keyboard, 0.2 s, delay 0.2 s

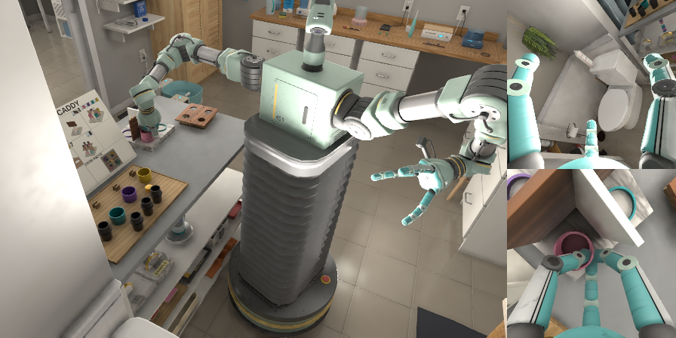R -386 833 1253, -5 93 35, 100 6 -2, 1, tips 0 -9 147, 7 3 146, -7 4 146. L 382 577 652, -93 21 -31, -25 29 93, 142, tips 0 82 147, 71 -41 147, -71 -41 147. Base. Camera 897, 3 63 78, 100 -5 0

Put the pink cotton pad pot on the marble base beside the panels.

R> f3 x1
